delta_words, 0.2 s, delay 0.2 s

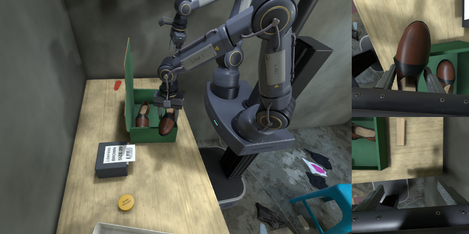R 36 432 900, -9 100 -2, -22 0 98, 110. L 29 531 524, 7 100 -1, -99 7 14, 56. Base. Camera 1515, 8 71 70, 99 -11 0

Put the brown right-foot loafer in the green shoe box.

R right 0 tipaway 0 L left 32 down 6 away 92 ccw 15 close 9 B500500500
